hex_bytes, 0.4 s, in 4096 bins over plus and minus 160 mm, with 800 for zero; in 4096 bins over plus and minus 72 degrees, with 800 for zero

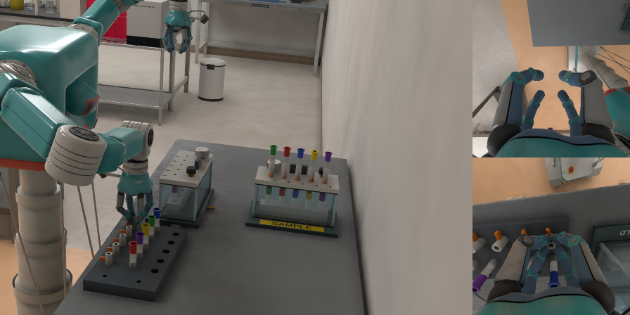R -197 682 1325, 0 100 0, 86 0 51, 8, tips 0 -10 122, 10 0 122, 0 11 122, -11 0 122. L -168 386 1988, -1 100 0, 59 0 -81, 36, tips 0 25 123, 25 0 123, 0 -25 123, -25 0 123. Base. Camera 1555, 3 36 93, 100 -8 0

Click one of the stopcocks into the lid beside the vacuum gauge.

84486555C800801808FFF8007DF82383480083A8008338357CD800839800800800800800800B6F800800800800800800800800800800800800800800800
